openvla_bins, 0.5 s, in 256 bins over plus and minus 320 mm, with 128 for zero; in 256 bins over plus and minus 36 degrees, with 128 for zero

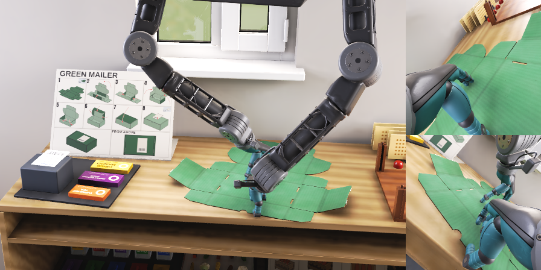R 146 210 1750, -1 86 51, -6 -51 86, 30, tips 16 16 107, 16 78 108, 6 44 74, -10 40 66. L 184 126 1926, 2 91 41, -74 29 -61, 96, tips 15 14 121, 24 -106 124, 6 -106 125, -10 -40 66. Base. Camera 867, 1 -92 -38

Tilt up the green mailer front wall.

126 129 122 115 129 126 79 128 128 128 128 128 128 128 128 128 128 128 128 128 128 128 128 128 128 238 128 128 128 128 128 128 128 128 128 128 128 128 128 128 128
